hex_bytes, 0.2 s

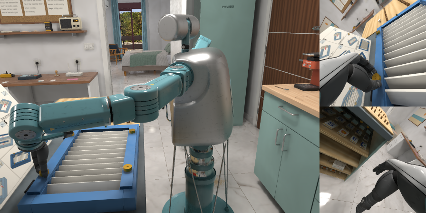R 68 545 1533, 8 100 -2, -96 8 28, 96, tips 15 -12 123, 21 106 124, 4 106 125. L -355 392 573, 0 100 0, 56 0 -83, 19, tips 17 -29 124, 21 -65 125, 4 -60 125. Base. Camera 1340, -1 33 94, 100 2 0

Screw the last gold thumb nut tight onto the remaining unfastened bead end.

8008008008008008000008008008008008008008008008007FA8067FD8117FF8B1C847FA82E8098017DF8078027DC807800800800
